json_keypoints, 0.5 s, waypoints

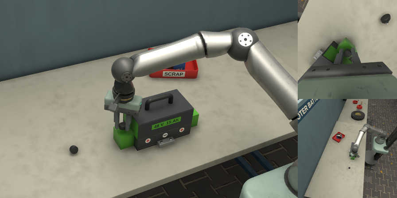R 464 448 924, 0 0 -100, 63 77 0, 25. Camera -519 916 1918, 68 -39 -63, -45 -89 6
{"arm": {"points": [463.8, 448.5, 1043.7, 449.6, 431.1, 923.7, 477.8, 465.6, 923.7]}}

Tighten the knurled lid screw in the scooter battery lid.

{"arm": {"points": [470.0, 449.8, 1043.6, 450.9, 453.9, 923.7, 488.6, 446.6, 923.6]}}
